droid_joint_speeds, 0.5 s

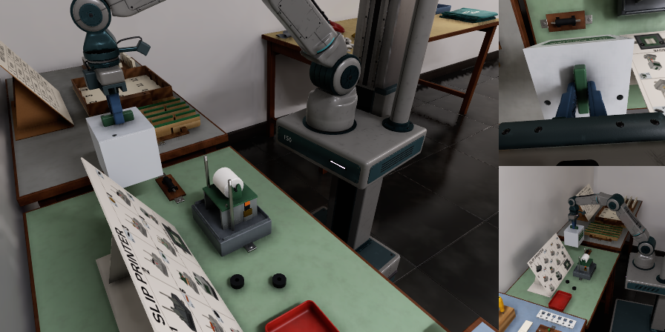R joints 8 37 -11 72 7 72 -13, 643 -149 274, 1 0 -100, 11 99 0, 16. Torso joints 494. Base. Camera 853 615 610, -51 -66 -55, -78 62 -2

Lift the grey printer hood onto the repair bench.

[0.07, 0.53, 0.04, -0.41, 0.05, -0.12, 0.00, 1.00, 0.000, 0.000, 0.000, 0.000]
